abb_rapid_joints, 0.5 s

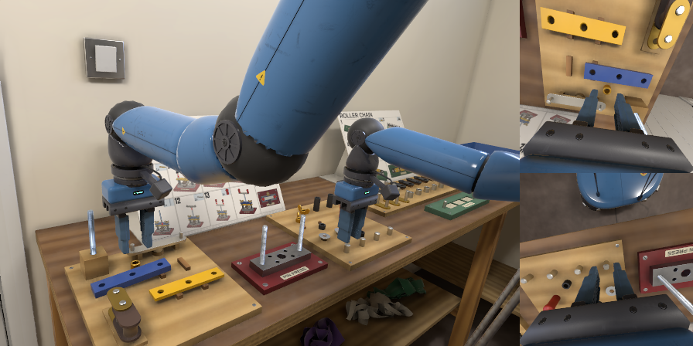R joints -10 -3 100 0 -97 10, 415 -157 860, 0 0 -100, 0 100 0, 27. L joints 5 26 64 0 -90 -5, 586 261 873, 0 0 -100, 0 100 0, 32. Torso joints 782. Base. Camera 2 450 1204, 74 -60 -30, -61 -79 7
T_ROB_R: MoveAbsJ [-9.8,-2.7,99.7,0.2,-96.9,9.8], vmax, fine, tool0;
T_ROB_R: g_MoveTo 27.3;
T_ROB_L: MoveAbsJ [5.2,25.6,64.2,0.2,-89.8,-5.0], vmax, fine, tool0;
T_ROB_L: g_MoveTo 31.9;
Set_torso [782.1];
Set_base [0.0,0.0,0.0];

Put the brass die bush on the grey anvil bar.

T_ROB_L: MoveAbsJ [5.3,27.1,55.4,0.0,-82.5,-5.0], vmax, fine, tool0;
T_ROB_L: g_MoveTo 0.0;
Set_base [-0.2,0.0,0.0];
